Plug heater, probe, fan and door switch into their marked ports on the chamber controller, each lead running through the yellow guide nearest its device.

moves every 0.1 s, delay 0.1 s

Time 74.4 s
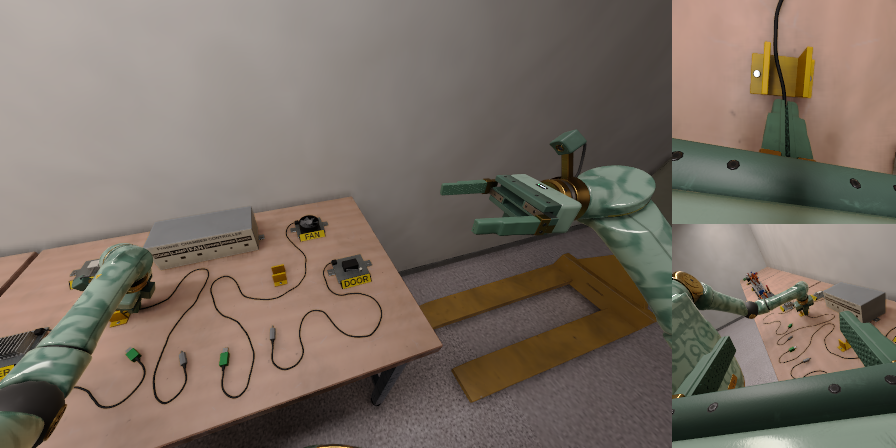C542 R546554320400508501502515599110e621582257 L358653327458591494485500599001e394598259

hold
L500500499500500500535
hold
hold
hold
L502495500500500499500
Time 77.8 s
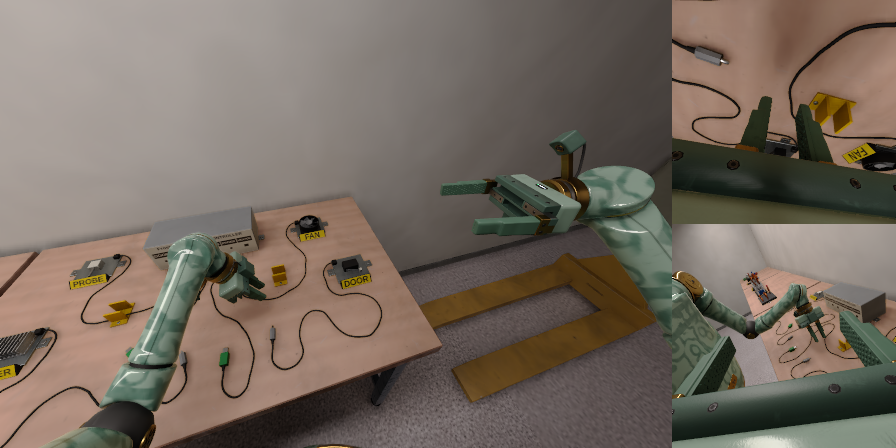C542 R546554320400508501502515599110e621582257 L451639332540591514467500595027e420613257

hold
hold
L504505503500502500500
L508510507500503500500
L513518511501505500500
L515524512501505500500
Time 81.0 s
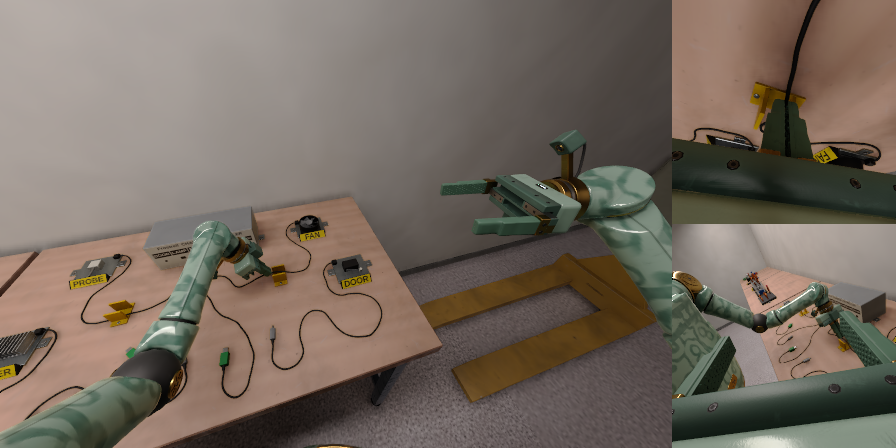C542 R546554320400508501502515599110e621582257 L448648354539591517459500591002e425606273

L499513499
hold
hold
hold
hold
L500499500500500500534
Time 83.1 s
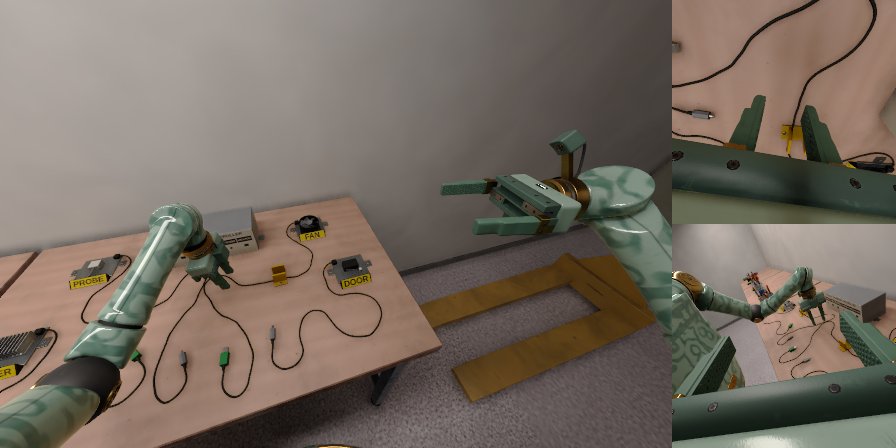C542 R546554320400508501502515599110e621582257 L425632336512599503489499599039e406601268

L463498466499514513500e459482474
L464499467499513513500e465485472
L462502467500513513500
L463504469501513513500
L463505470502513513500
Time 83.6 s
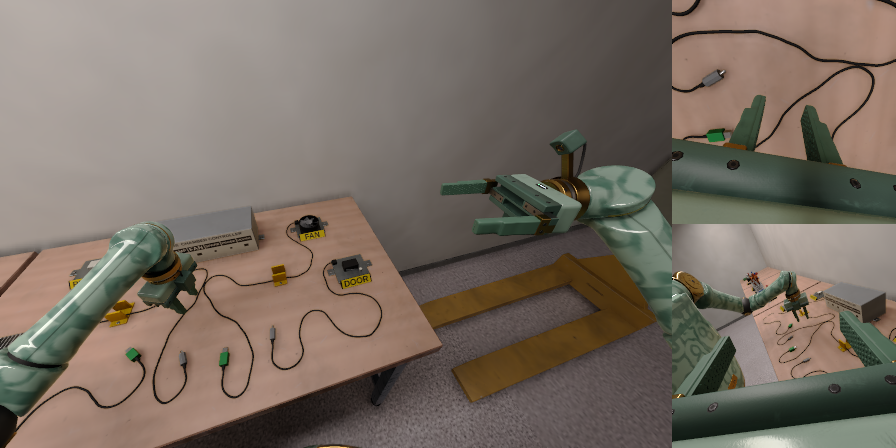C542 R546554320400508501502515599110e621582257 L406633319489599502513499599039e386594254

L463506471502514513500
L464507472503514513500e490497457
L464509473503513513500e493496454
L464511473504513513500
L466511474505512512500
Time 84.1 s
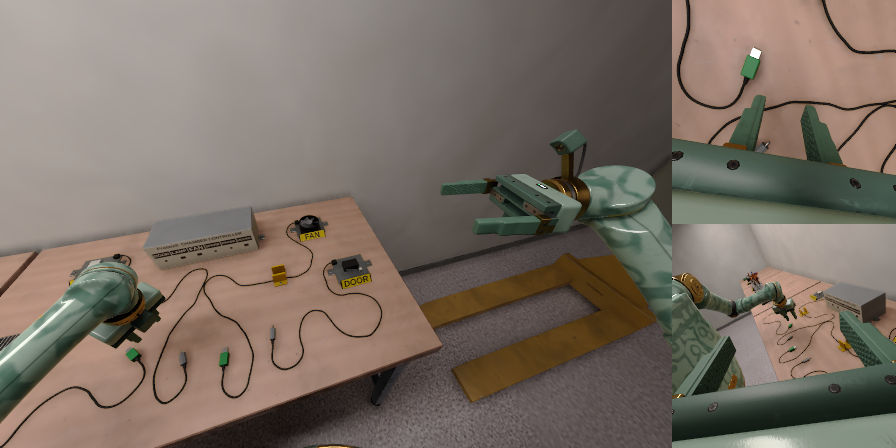C542 R546554320400508501502515599110e621582257 L387637304469594513536500593039e380592232

L469510476505512511500
L475507482504510509500
L483505488503507506500
L491502494501503503500
hold
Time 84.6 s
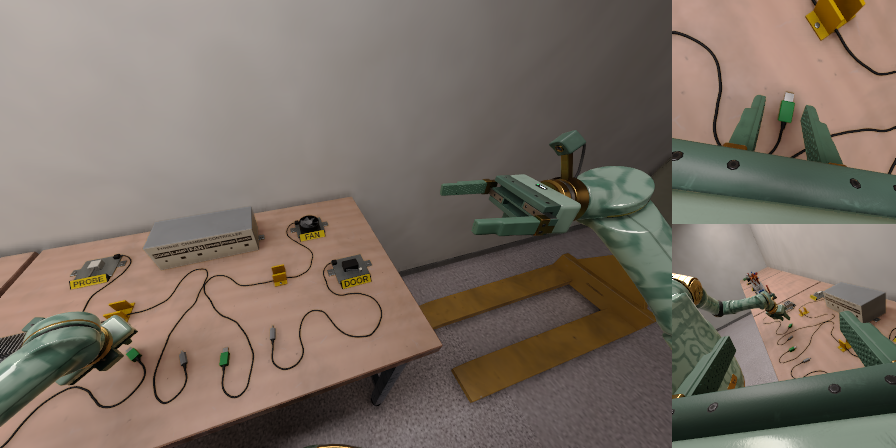C542 R546554320400508501502515599110e621582257 L374641295459588525552499585039e377585212

L500500499500500501500
hold
hold
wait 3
L501500500
hold
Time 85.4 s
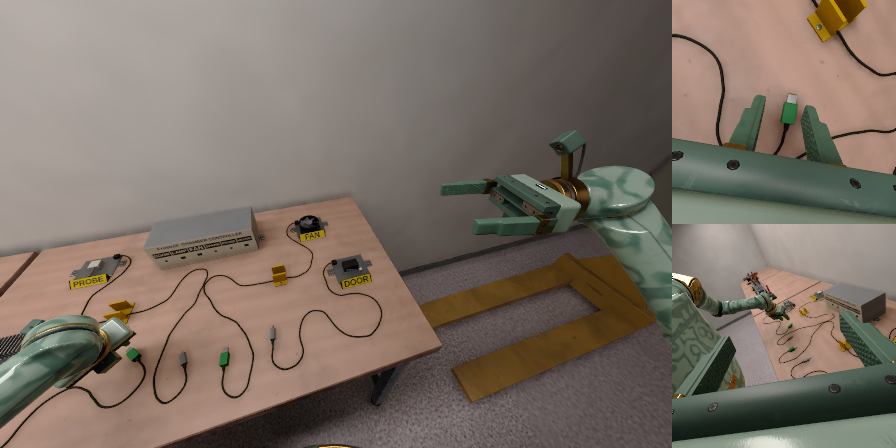C542 R546554320400508501502515599110e621582257 L374641294458587525552500585039e377584211

L500500500
hold
hold
L502507502
L504516503500499500500
L505523505501498501500
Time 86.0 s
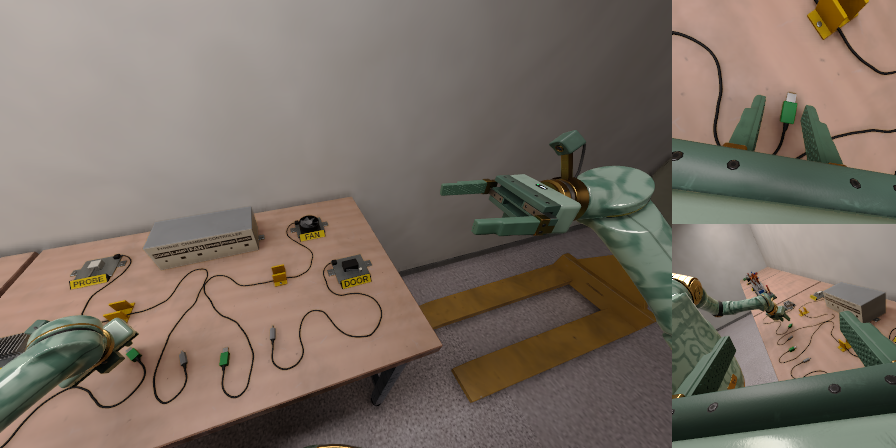C542 R546554320400508501502515599110e621582257 L375643295458587525552500585039e377585212

L505525505
L504522503
L502514501
L501507500
L500503499
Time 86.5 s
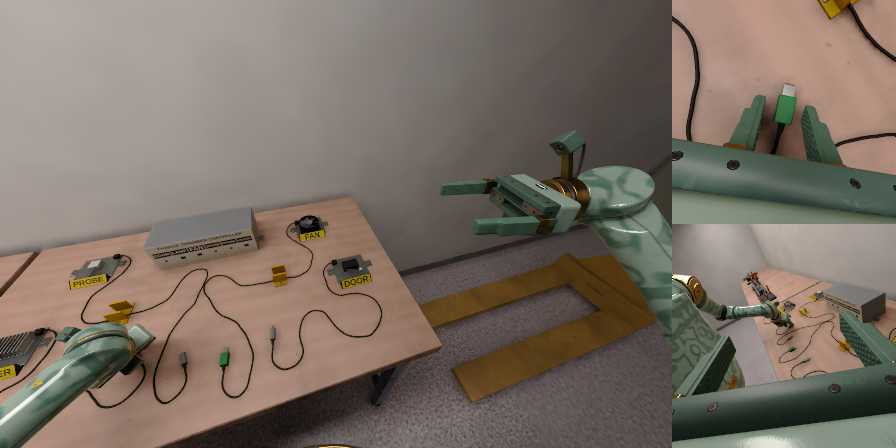C542 R546554320400508501502515599110e621582257 L376654297457587525551500586039e381590215

L500501500
L500500500
hold
L500499500500500500461
hold
hold
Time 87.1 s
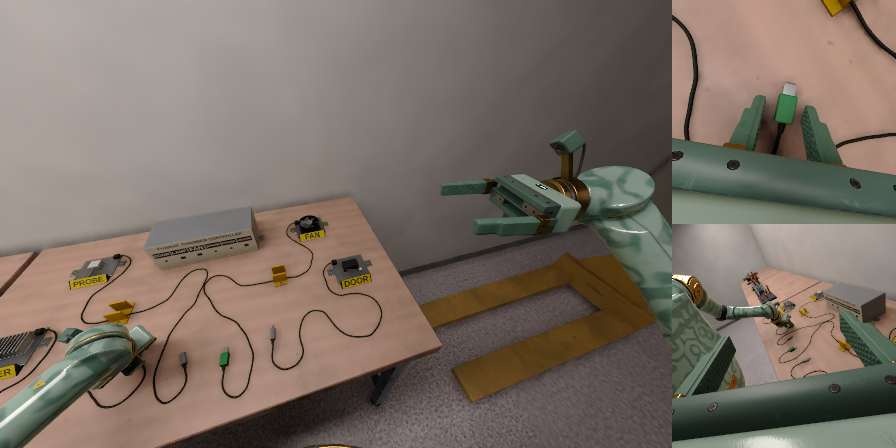C542 R546554320400508501502515599110e621582257 L376654297457587525551500586027e381591215

hold
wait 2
L499490501501500501500e501501498
L496481503502501503500
L488475505503505505500
L479474507503510507500
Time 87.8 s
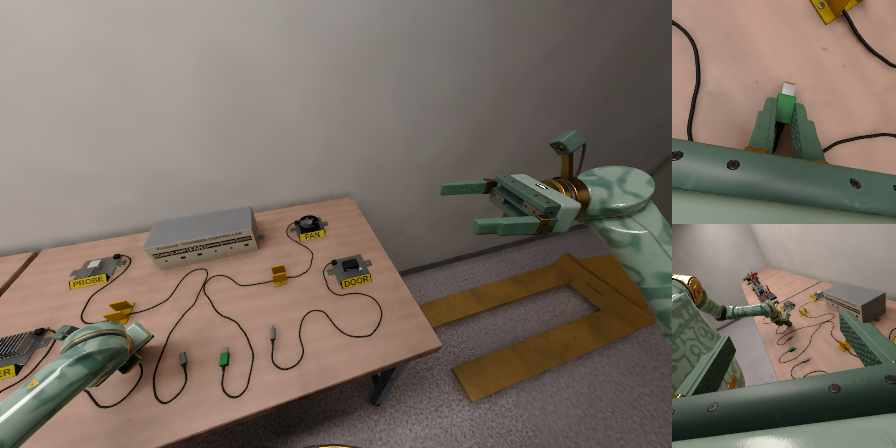C542 R546554320400508501502515599110e621582257 L376650297456586527551500586017e381590214

L471482507504514508500
L467491506504517508500
L466495505504519508500
L467495504504519507500
L468496504505518507500
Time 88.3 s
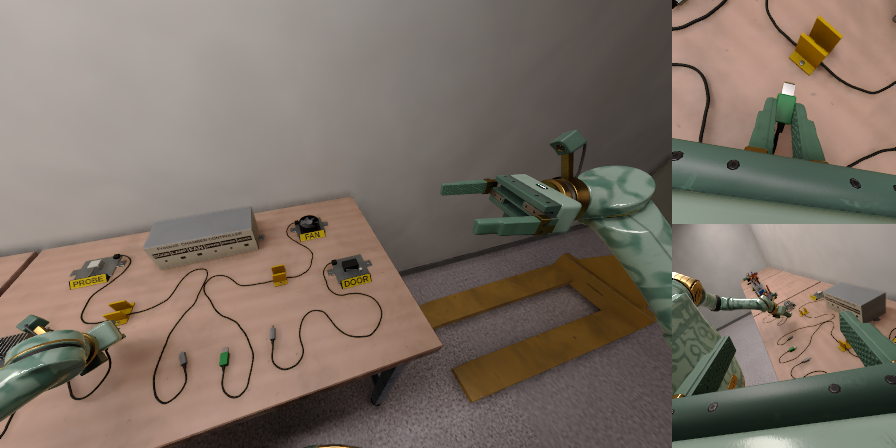C542 R546554320400508501502515599110e621582257 L361643301454578543571502570017e372575210

L468496504506518506500
L468496504506518506500
L468496504506518505500
L468496506507518505500
L468496511508518506500
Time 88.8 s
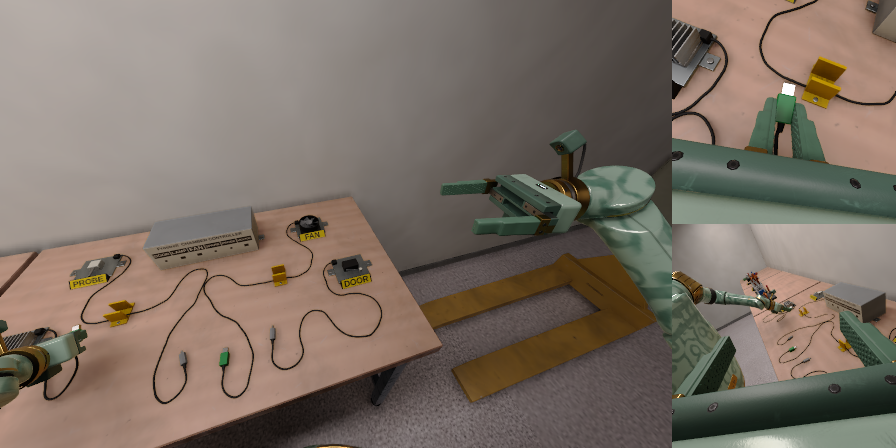C542 R546554320400508501502515599110e621582257 L344641302464568564589506544016e369564207

L469497524510515507500
L472497537511511508500
L483498546512507507500
L498499548511504505500
L520499540508501502500
